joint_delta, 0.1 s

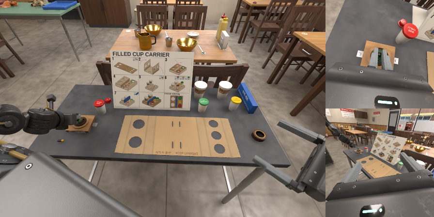R joints 32 56 -33 142 -28 -5 -119, 415 -109 287, 35 93 -7, 91 -32 28, 110. L joints 36 104 -90 124 7 -37 -74, 354 620 60, 64 30 -71, 42 -91 0, 11. Torso joints 707. Base. Head 27 46. Camera 122 37 604, 62 32 -72, 45 -89 0

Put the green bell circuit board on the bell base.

L497495493497512498493497 B500500500
